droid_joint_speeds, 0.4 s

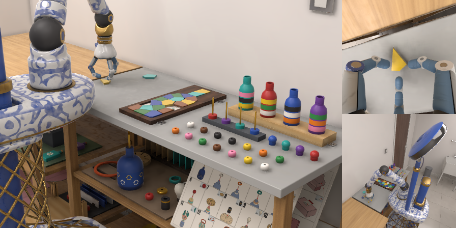R joints -39 40 -13 112 16 31 61, 438 205 23, 0 0 -100, 69 -72 0, 42, tips 0 -29 133, 25 15 132, -25 15 133. Torso joints 518. Base. Camera -849 -1551 708, 64 68 -36, 73 -69 0

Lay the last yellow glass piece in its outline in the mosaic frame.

[0.03, 0.11, 0.04, -0.01, 0.04, -0.10, -0.01, 0.70, 0.000, 0.000, 0.000, 0.000, 0.000, 0.000, 0.000, 0.000, 0.000, 0.000, 0.000, 0.000, 0.000]
